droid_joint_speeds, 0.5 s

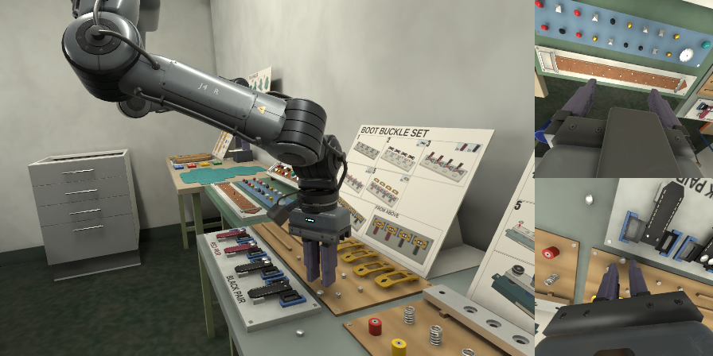R joints -15 25 13 78 -53 -56 11, 278 -447 841, 0 0 -100, -49 87 0, 21. L joints -13 -2 9 113 3 -100 -12, 350 303 1003, 0 0 -100, 0 -100 0, 94. Torso joints 674. Base. Camera 28 -944 1130, 31 93 -20, 94 -33 -7

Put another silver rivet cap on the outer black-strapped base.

[0.04, 0.02, -0.09, -0.14, 0.16, 0.08, -0.10, 0.78, 0.00, 0.00, 0.00, 0.00, 0.00, 0.00, 0.00, 0.00, 0.000, 0.000, 0.000, 0.000]
